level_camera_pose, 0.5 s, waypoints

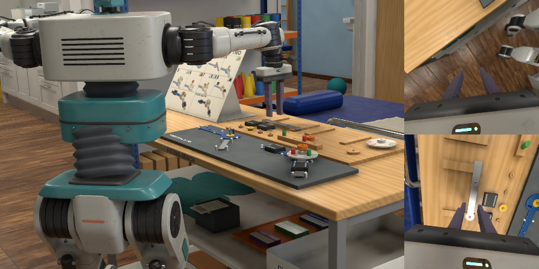R 239 463 2149, 0 100 0, -84 0 -55, 36. L -401 361 2122, 0 100 0, 15 0 -99, 50. Base. Camera 522, -1 24 97, 100 4 0
R560616787500600500416500445036 L400590781500600500515500401050 B500500500

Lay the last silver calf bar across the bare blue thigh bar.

R560623787
